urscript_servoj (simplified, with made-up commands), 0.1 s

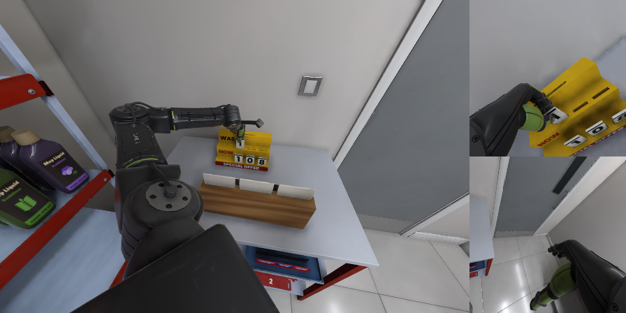R joints 145 51 -94 99 -77 98 -131, 406 -228 500, 0 0 -100, 100 0 0, 96, tips 15 -12 123, 21 106 124, 4 106 125, -13 107 122, -28 104 102. L joints 65 93 -73 104 48 -61 69, 431 582 140, 7 10 -99, -71 -70 -12, 0, tips 15 -40 125, 24 -55 125, 6 -54 126, -10 -43 56, -22 -42 51. Torso joints 452. Base. Head 57 41. Camera 68 72 579, 41 63 -66, 84 -55 0
right: servoj([2.5382, 0.8817, -1.6458, 1.7347, -1.3395, 1.7089, -2.2791])
right: rq_move(0)
right: set_thumb([0.015, -0.012, 0.123])
right: set_index([0.021, 0.106, 0.124])
right: set_middle([0.004, 0.106, 0.125])
right: set_ring([-0.013, 0.107, 0.122])
right: set_little([-0.028, 0.104, 0.102])
left: servoj([1.1357, 1.6284, -1.2802, 1.8205, 0.8318, -1.0721, 1.2108])
left: rq_move(255)
left: set_thumb([0.015, -0.040, 0.125])
left: set_index([0.024, -0.055, 0.125])
left: set_middle([0.006, -0.054, 0.126])
left: set_ring([-0.010, -0.043, 0.056])
left: set_little([-0.022, -0.042, 0.051])
set_torso([0.452])
set_base([0.000, 0.000, 0.0000])
set_head([0.9912, 0.7193])

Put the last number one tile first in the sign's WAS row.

left: servoj([1.1145, 1.6297, -1.3005, 1.8393, 0.7670, -1.0510, 1.2690])
left: set_thumb([0.015, -0.044, 0.123])
left: set_index([0.023, -0.053, 0.124])
left: set_middle([0.006, -0.052, 0.124])
left: set_little([-0.021, -0.042, 0.051])
set_base([0.000, 0.000, -0.0004])
set_head([0.9895, 0.7192])
